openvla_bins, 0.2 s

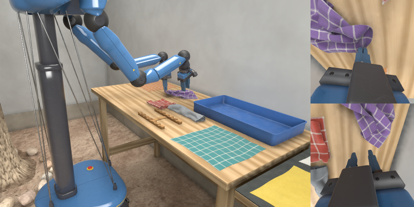R 199 -104 1491, 12 80 59, 65 -51 56, 35. L 74 -112 1646, 10 93 34, -99 12 -2, 2. Base. Camera 478, 1 -95 -32

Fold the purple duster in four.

127 128 126 128 130 129 94 128 127 128 127 128 127 0 128 128 128
